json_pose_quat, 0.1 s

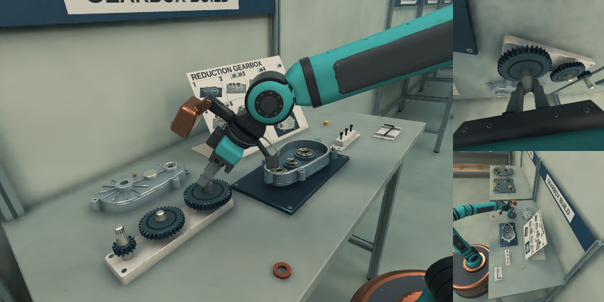R 564 303 88, 55 33 -77, -51 86 0, 19. Camera 181 633 382, 62 -66 -42, -75 -65 -8
{"arm": {"position": [0.564, 0.303, 0.088], "rotation": [0.327, -0.248, 0.907, 0.091], "gripper": 0.019}}

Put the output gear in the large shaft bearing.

{"arm": {"position": [0.551, 0.256, 0.130], "rotation": [0.336, -0.207, 0.915, 0.077], "gripper": 0.000}}
